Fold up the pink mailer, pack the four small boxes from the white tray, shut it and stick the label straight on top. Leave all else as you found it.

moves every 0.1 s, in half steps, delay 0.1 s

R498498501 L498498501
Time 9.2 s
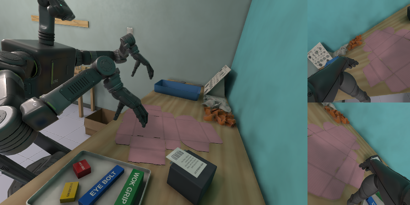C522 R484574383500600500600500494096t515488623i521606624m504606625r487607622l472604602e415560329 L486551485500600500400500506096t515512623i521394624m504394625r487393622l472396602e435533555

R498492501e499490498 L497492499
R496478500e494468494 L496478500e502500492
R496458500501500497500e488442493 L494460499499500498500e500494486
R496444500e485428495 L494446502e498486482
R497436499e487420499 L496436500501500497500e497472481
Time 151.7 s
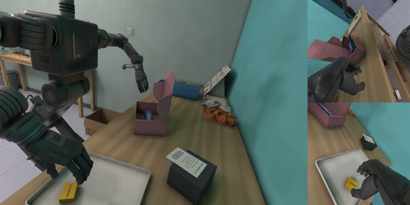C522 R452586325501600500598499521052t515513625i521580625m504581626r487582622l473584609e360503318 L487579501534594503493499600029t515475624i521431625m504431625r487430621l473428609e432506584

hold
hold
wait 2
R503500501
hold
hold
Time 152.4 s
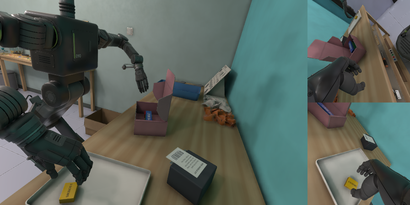C522 R452586325500600500598500521052t515513625i521580625m504581626r487582622l472584610e360503318 L487579501534594503493499600029t515475624i521431625m504431625r487430621l473428609e431506584

hold
R501536502
R501568502
R498578501
R502556499
R501530502
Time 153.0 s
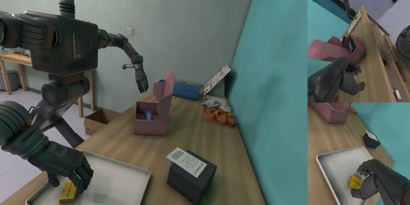C522 R452596325500600500598500521052t515513625i521580625m504581626r487582622l472584610e365505317 L487579501534594503493499600029t515475624i521431625m504431625r487430621l473428609e431506584

hold
hold
hold
R502498499
hold
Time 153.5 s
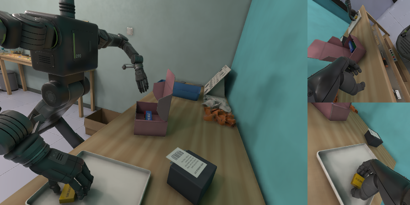C522 R452600326500600500598500521052t515513625i521580625m504581626r487582622l472584610e367506316 L487579501534594503493499600029t515475624i521431625m504431625r487430621l473428609e431506584

hold
Rt500505500i500495500m500495500r500495500l500496500
hold
Rt500505500i500495500m500495500r500495500l500496500
Rt500505500i500495500m500495500r500494500l500496500
Ri500495500m500495500r500494499l500496500
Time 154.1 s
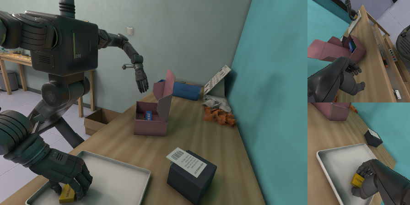C522 R452600325500600500598500521043t515518625i521576625m504576625r487577622l472580609e367506316 L487579501534594503493499600029t515475624i521431625m504431625r487430621l473428609e431506584

Rt500505500i500495500m500495500r500494499l500496500
Rt500505500i500495500m500495500r500494500l500496500
Rt500506500i500495500m500495500l500496500
Rt500500499i500499500m500497500r500495500l500496500
Rt500506498i500498499m500499499r500499500l500492500
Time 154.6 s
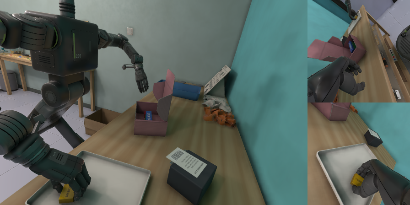C522 R452600325500600500598500521032t515522625i521569626m504569626r487568622l472573609e367506316 L487579501534594503493499600029t515475624i521431625m504431625r487430621l473428609e431506584

Rt500512497i500496499m500499499r500499500
Rt500515497i499495499r500499500
Ri499494499m500497499
Rt500512498r501497499
Ri500493498
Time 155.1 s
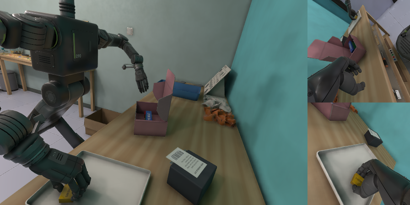C522 R452600325500600500598500521030t516524624i521570626m504569625r487568622l472566610e367506316 L487579501534594503493499600029t515475624i521431625m504431625r487430621l473428609e431506584

hold
hold
hold
R503484501
R503456501
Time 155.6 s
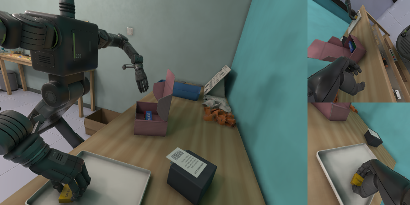C522 R452600325500600500598500521030t516524625i521569625m504569625r488567622l472566610e367506316 L487579501534594503493499600029t515475624i521431625m504431625r487430621l473428609e431506584

R506424506
R514404517
R529412541500502500500
R551438569500504500500
R565470591501506502500
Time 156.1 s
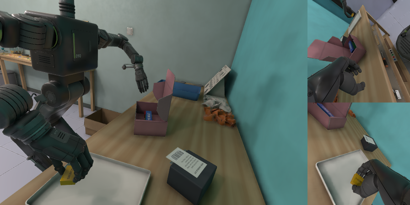C522 R454584328501600500598500521030t516524625i521569625m504569625r488567622l472566610e361503318 L487579501534594503493499600029t515475624i521431625m504431625r487430621l473428609e431506584

R573486600501506502500t499512497i500494499r500498499
R575490602500508500500
R573490600500508500500
R572490601500508500500e612526493
R573490600500508500500e618522498
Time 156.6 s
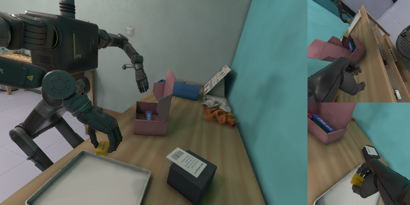C522 R471579351500600500599500515030t515524624i521569625m504569625r487568621l472566610e379508314 L488579501534594503493499600029t515475624i521431625m504431625r487430621l473428609e432506584

R573488600500506500500e624520509
R572490601502506499500e627524521
R564490604500506500500e622524527
R554492608500506500500e618526536
R537494614500504500500e614524546
